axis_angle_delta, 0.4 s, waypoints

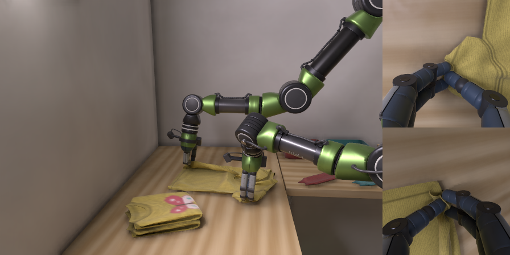R 692 -206 44, 18 -48 -86, -2 -87 49, 0, tips 0 -9 145, 12 3 147, -12 4 146. L 431 20 24, 10 0 -99, 0 -100 0, 0, tips 0 6 144, 12 -3 147, -12 -3 146. Base. Camera 283 991 467, 31 -92 -23, -95 -31 -3

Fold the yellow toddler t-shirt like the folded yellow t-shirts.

right position: 0.1 0.4 -1.0; rotation: -0.88 0.44 0.15 3.3; thumb: 0.0 2.8 -1.8; index: 0.0 -2.4 -1.4; middle: 0.0 -2.3 -1.3
left position: 0.0 0.0 0.0; rotation: -0.56 0.53 0.64 0.2; thumb: 0.0 -2.8 -1.8; index: 0.0 2.5 -1.5; middle: 0.0 2.1 -1.3
base: 0.0 0.0 0.0
